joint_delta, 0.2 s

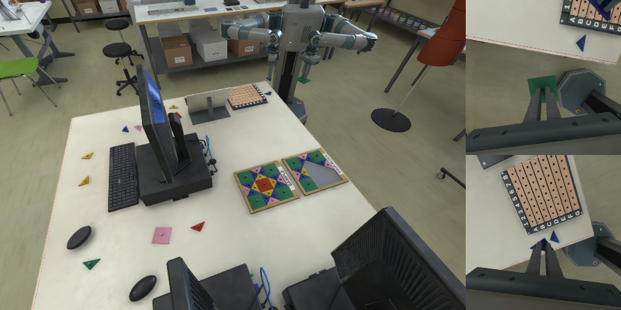R joints 97 48 -89 115 -83 93 -16, 540 -239 178, 0 0 -100, -99 11 0, 11. L joints 94 17 -85 104 95 -95 39, 540 1 178, 0 0 -100, -75 -67 0, 11. Torso joints 588. Base. Camera 1954 -399 959, -65 -4 -76, -7 100 0

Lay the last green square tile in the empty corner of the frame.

R500500500500500500500496 L500500500500500500500495 B527508493
